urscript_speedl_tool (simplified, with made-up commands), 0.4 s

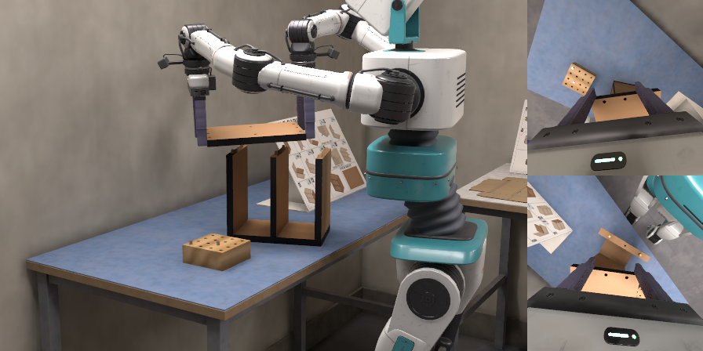R 112 311 2046, 5 100 7, 15 6 -99, 94. L -163 322 2004, 3 100 6, -15 -5 99, 94. Base. Camera 605, 0 21 98, 100 0 0

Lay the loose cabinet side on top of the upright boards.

right: speedl(in_tool([0.122, 0.077, 0.016, -0.09, -0.08, 0.73]), a=5)
right: rq_move(68)
left: speedl(in_tool([-0.145, 0.103, 0.009, 0.15, 0.09, 0.73]), a=5)
left: rq_move(68)
set_base([0.000, 0.000, 0.000])
